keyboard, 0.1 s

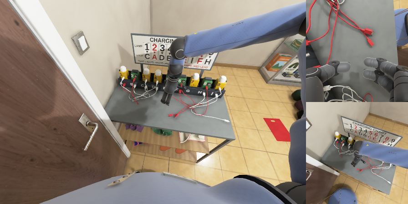R 104 609 501, -4 100 0, -47 -2 -88, 28, tips 0 -26 159, 15 25 160, -15 25 160. Base. Camera 712, 0 79 62, 100 0 0

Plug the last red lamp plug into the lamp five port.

> d4 f6 s14 q9 l1 x1
